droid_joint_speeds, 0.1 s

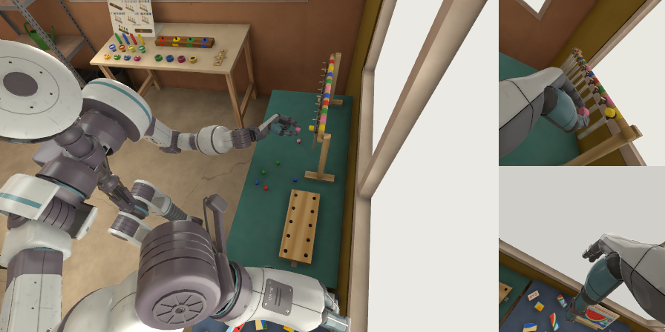R joints 112 49 -66 95 -105 96 -138, 709 -264 745, 0 0 -100, 100 0 0, 119, tips 21 -14 152, 30 130 154, 6 130 155. L joints -3 21 10 123 -30 -52 131, 597 486 296, 97 -1 -25, -2 -100 -2, 6, tips 21 -40 153, 24 -77 154, 9 -55 79. Torso joints 561. Base. Camera 717 -313 1253, -24 50 -83, 96 26 -13

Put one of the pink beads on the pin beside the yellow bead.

[0.00, 0.00, 0.00, 0.00, 0.00, 0.00, 0.00, 0.00, 0.000, 0.000, 0.000, 0.000, 0.000, 0.000, 0.000, 0.000, 0.000, 0.25, -0.21, 0.21, -0.33, -0.38, 0.61, 0.43, 1.00, 0.000, 0.000, 0.000, 0.000, 0.000, 0.000, 0.000, 0.000, 0.000, -0.001, 0.000, 0.000, 0.00]
